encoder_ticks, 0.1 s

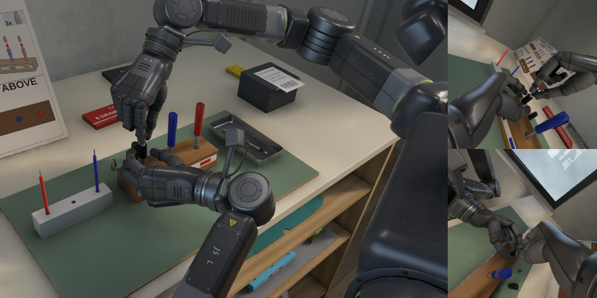R joints 105 32 -84 84 121 -70 -45, 524 -45 933, -1 6 -100, -7 100 6, 0, tips 16 39 125, 16 55 126, 7 44 68, -10 41 61, -21 39 55. L joints 49 6 -70 115 -40 -99 147, 520 -41 891, 85 -49 -21, -50 -87 0, 25, tips 14 -27 125, 23 -66 125, 6 -67 125, -10 -40 66, -21 -39 60. Torso joints 174. Base. Camera 136 432 1376, 35 -72 -60, -85 -51 12
3247,2416,1095,3003,3425,1257,1539,0,16,39,125,16,55,126,7,44,68,-10,41,61,-21,39,55,2608,2120,1256,3357,1596,922,3715,25,14,-27,125,23,-66,125,6,-67,125,-10,-40,66,-21,-39,60,174,0,0,2048

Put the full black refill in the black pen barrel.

3256,2414,1100,2999,3429,1247,1544,0,16,38,125,16,56,126,7,44,68,-10,41,61,-20,39,54,2608,2120,1256,3357,1596,922,3715,25,15,-26,125,23,-66,125,6,-67,125,-10,-40,66,-21,-39,60,174,0,0,2048
